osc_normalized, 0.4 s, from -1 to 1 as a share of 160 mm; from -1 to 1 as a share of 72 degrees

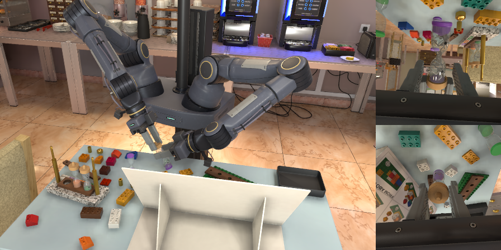R 409 136 173, -6 49 -87, -99 -12 0, 32. L 407 158 149, 10 -86 -50, 99 11 0, 46. Base. Camera 1158 632 742, -78 -39 -48, -46 89 3

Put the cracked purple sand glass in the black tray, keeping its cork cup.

[0.000, 0.000, 0.000, 0.000, 0.000, 0.000, 1.00, 0.001, -0.018, -0.012, -0.002, 0.001, -0.001, 0.31, 0.000, 0.000, 0.000]
